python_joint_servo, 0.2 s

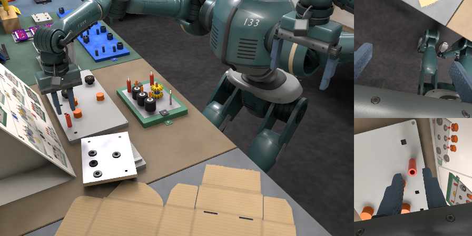R joints 106 17 -115 46 -65 87 -51, 623 -198 86, 0 0 -100, 97 -26 0, 28. L joints 156 66 -115 111 -52 115 -133, 308 319 284, 0 0 -100, 0 -100 0, 110. Torso joints 253. Base. Camera 970 606 657, -57 -57 -60, -71 70 0
right.servo_j([1.848, 0.304, -2.009, 0.800, -1.140, 1.516, -0.883])
right.gripper.move(0.028)
left.servo_j([2.721, 1.155, -2.001, 1.933, -0.915, 2.002, -2.314])
left.gripper.move(0.110)
torso.move(0.253)
base.move(0.000, 0.000, 0.000)

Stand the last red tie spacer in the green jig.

right.servo_j([1.838, 0.307, -2.010, 0.807, -1.144, 1.504, -0.880])
